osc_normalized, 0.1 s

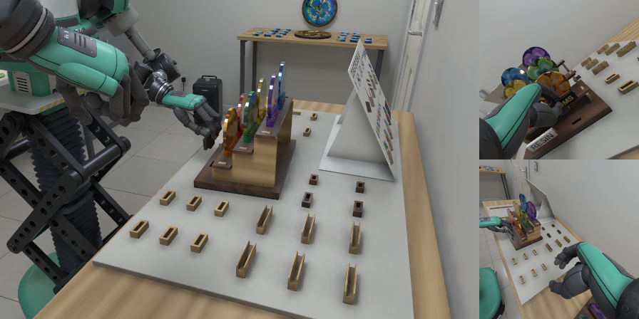R 506 -427 318, -24 31 -92, 82 58 -1, 32, tips 15 23 125, 24 71 125, 6 70 125, -10 40 66, -21 39 60. L 457 -12 103, 43 0 -90, -90 0 -43, 0, tips 20 -62 114, 21 -78 126, 4 -77 126, -10 -40 66, -22 -39 59. Base. Camera 825 -826 501, -28 84 -46, 95 32 1

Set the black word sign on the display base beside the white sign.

[0.000, 0.000, 0.000, 0.000, 0.000, 0.000, 0.32, 0.000, 0.000, 0.000, 0.000, 0.000, 0.000, 0.000, 0.000, 0.000, 0.000, 0.000, 0.000, 0.000, 0.000, 0.000, -0.001, -0.001, -0.062, 0.000, 0.000, 0.000, 1.00, 0.000, 0.000, 0.000, 0.000, 0.000, 0.000, 0.000, 0.000, 0.000, 0.000, 0.000, 0.000, 0.000, 0.000, 0.000, 0.000, 0.000, 0.000]
